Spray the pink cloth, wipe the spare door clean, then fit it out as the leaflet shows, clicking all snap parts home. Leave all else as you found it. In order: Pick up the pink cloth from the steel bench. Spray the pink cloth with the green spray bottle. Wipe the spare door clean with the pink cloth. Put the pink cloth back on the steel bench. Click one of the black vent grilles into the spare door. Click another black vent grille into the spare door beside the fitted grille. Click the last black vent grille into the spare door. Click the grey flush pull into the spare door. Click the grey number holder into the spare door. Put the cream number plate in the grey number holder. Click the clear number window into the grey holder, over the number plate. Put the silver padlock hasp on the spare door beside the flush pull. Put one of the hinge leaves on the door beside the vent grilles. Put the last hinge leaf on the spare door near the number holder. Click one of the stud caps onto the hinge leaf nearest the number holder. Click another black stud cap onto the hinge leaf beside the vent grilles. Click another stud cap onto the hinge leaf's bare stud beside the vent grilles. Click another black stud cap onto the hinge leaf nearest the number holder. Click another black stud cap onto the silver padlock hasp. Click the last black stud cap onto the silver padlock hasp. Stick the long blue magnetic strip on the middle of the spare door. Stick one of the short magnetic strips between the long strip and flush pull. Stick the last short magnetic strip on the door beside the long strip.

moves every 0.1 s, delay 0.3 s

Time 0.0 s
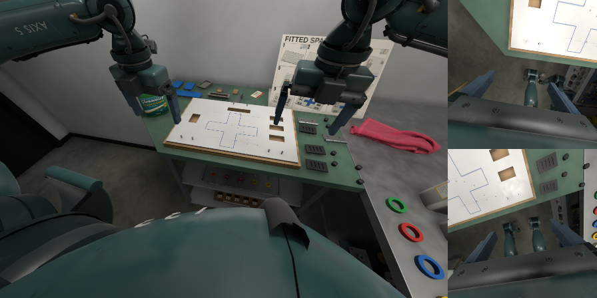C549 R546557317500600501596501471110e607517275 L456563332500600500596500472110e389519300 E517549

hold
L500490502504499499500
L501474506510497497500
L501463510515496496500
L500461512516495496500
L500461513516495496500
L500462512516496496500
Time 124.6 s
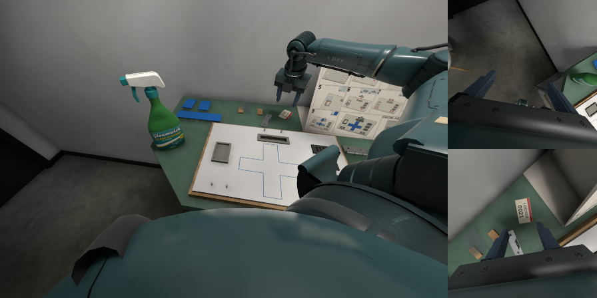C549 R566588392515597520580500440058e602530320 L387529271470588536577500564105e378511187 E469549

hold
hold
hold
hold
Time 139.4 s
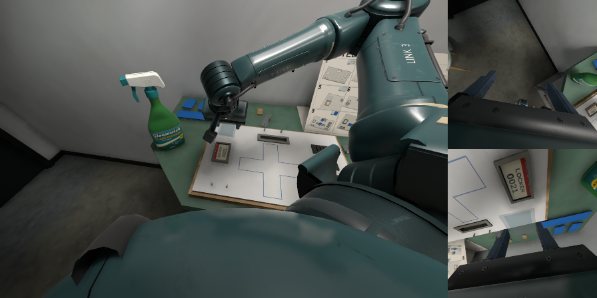C549 R502580342509586550402500518055e569513336 L387529271470588536577501564105e378511188 E469549

R496515491499500499500
R500509499
hold
hold
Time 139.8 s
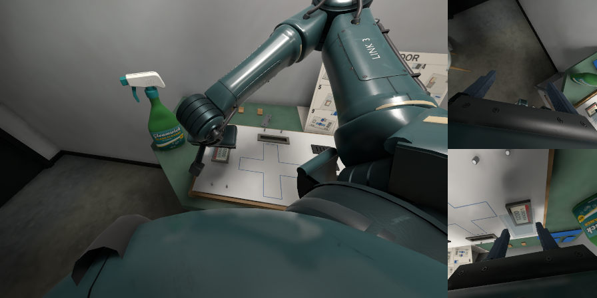C549 R497586327511586550401505515055e550511339 L387529271470588536577500564105e378511188 E469549

hold
hold
R502503508500500501500
R503508514499500502500
R504513515498500502500
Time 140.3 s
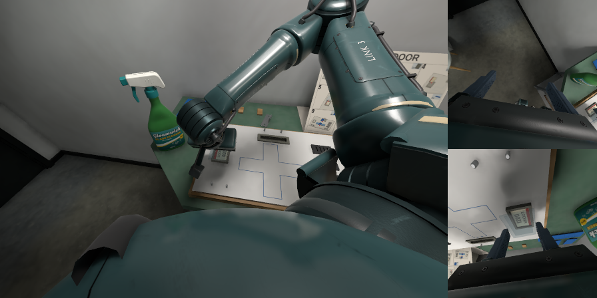C549 R497587327512586549401505515055e549513339 L387529271470588536577500564105e378511187 E469549

R503514511
R501512506500500501500
R500509502500500501500
R500508500
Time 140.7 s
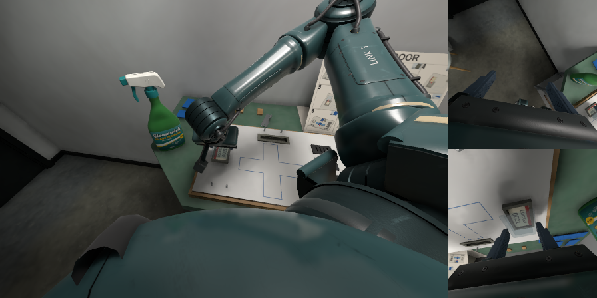C549 R498592333510587548401503515055e554516340 L387529271470588536577500564105e378511187 E469549

R500506500
R500504500
hold
hold
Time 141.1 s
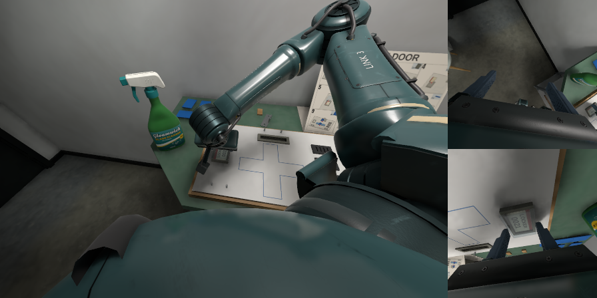C549 R498595333509587548401502515055e554518340 L387529271470588536577500564105e378511187 E469549

R500501500500500500510
R500501500500500500509
hold
R500500500
R500497500499500500500
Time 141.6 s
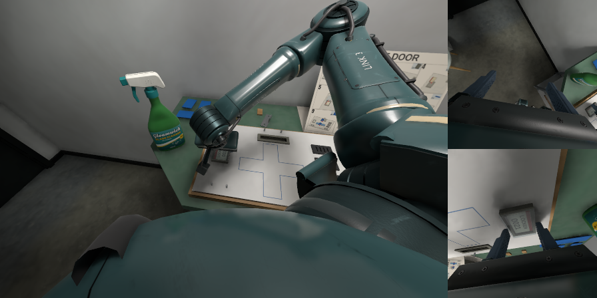C549 R498595333509587548401502515059e554519340 L387529271470588536577500564105e378511188 E469549

R500493500496500501500
R500494500493500502500
R500497501490500502500
R500500501487500503500
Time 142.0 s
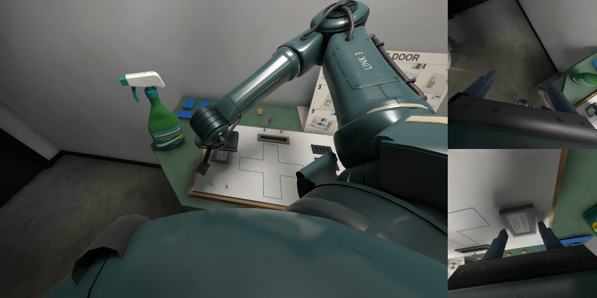C549 R498595333509587548401502515064e554519340 L387529271470588536577500564105e378511187 E469549

R500501502486500504500
R500502501489500503500
Re504498498
hold
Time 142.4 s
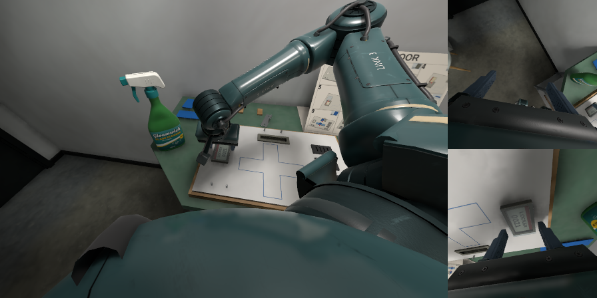C549 R498594334505594532401501514064e564520339 L387529271470588536577500564105e378511187 E469549

R500499500
R501500500500500500473
hold
R500500500
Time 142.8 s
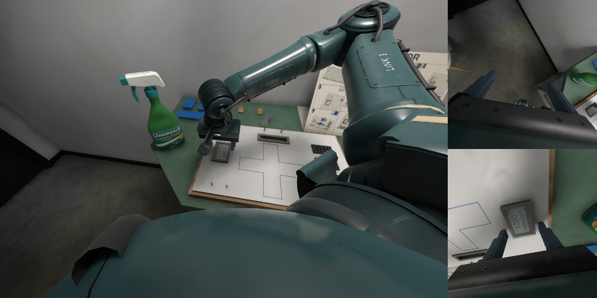C549 R498594334504597526401500514064e565519338 L387529271470588536577500564105e378511188 E469549

hold
hold
hold
R500502500
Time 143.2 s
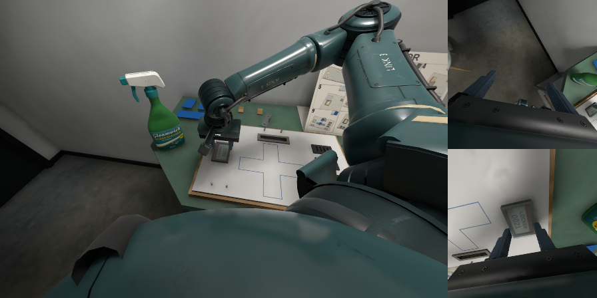C549 R498594334504597526401500514043e566519338 L387529271470588536577500564105e378511188 E469549

R500506500
R500506500
R500504500
hold
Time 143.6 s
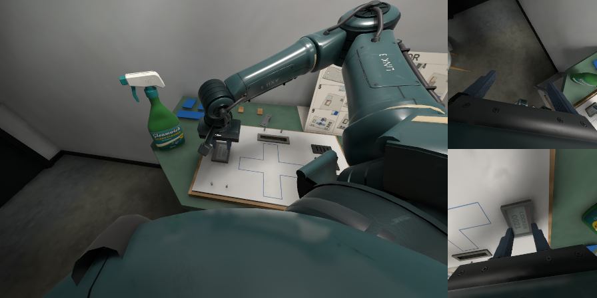C549 R498594334504597526401500514037e565519338 L387529271470588536577500564105e378511188 E469549

hold
R500507500
R500510500
R501513500
R501516500
R500516500
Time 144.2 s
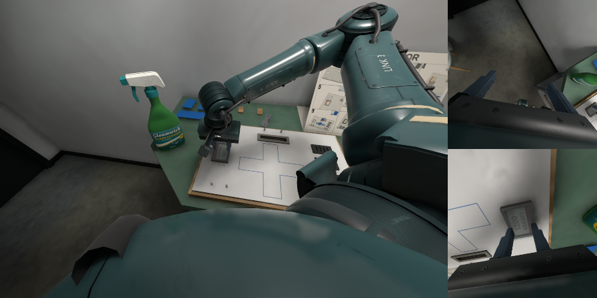C549 R498595334503596526401500514037e565520339 L387529271470588536577500564105e378511188 E469549

hold
hold
R500501500
R502486502498501500482
R512474511497503500500
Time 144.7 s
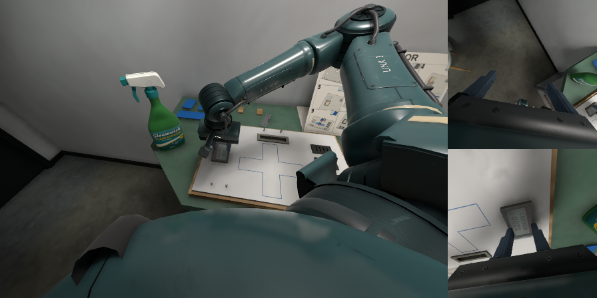C549 R498595334503596527401499514037e565520339 L387529271470588536577500564105e378511188 E469549

R523469521496505501500
R532478529495506501500
R535486533495506501500e540505483
R537492535495506501500e535507483
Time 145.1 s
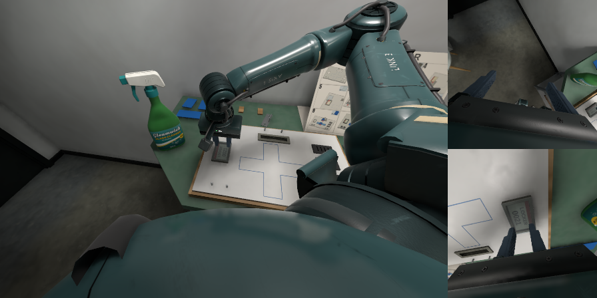C549 R500589336504597524401500516023e569518337 L387529271470588536577500564105e378511188 E469549

R537495535496506501500
R538498536496506501500
R538499536495506501500
R538502535495507501500
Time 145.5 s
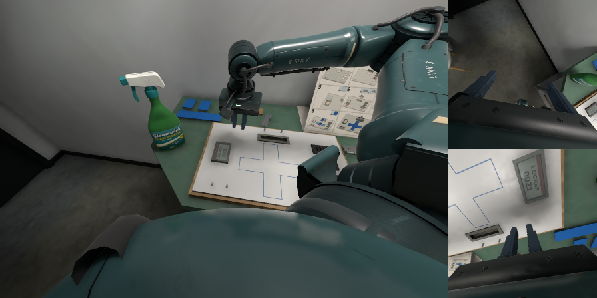C549 R514583349504599517403500525019e586521330 L387529271470588536577500564105e378511187 E469549

R537504535496507501500
R537506535496506502500
R536509534496506502500
R533518532496506502500
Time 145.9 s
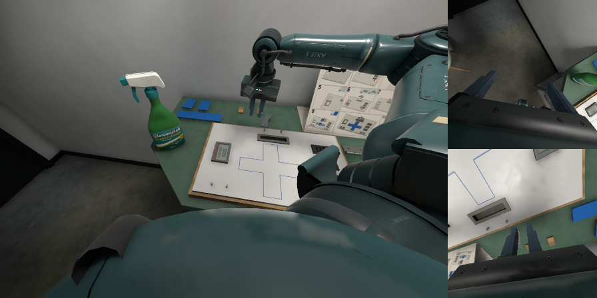C549 R532583366503600508406500535019e596527324 L387529271470588536577500564105e378511187 E469549

R528524527496506501500e496501503
R517523516
R505516506500501500500
R500508500
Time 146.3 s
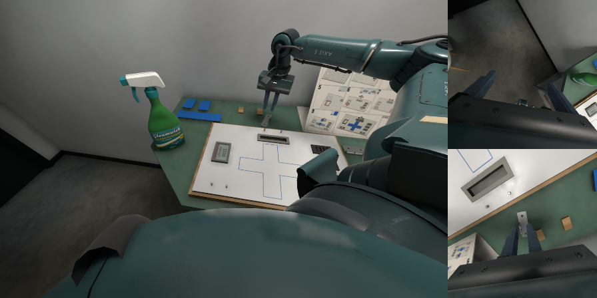C549 R545587379500600502409500542019e597529324 L387529271470588536577500564105e378511187 E469549

hold
hold
R499500500
hold
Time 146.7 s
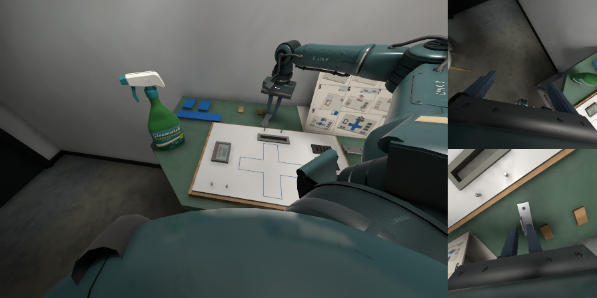C549 R550594383500600500411500545019e596529325 L387529271470588536577500564105e378511188 E469549

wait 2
R500513500
R500525500
R500525500
R500518500
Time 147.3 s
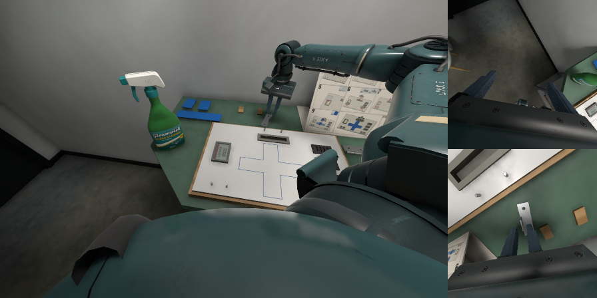C549 R550594383500600500411500545019e596529325 L387529271470588536577500564105e378511188 E469549

R500512500
R500509500
hold
hold
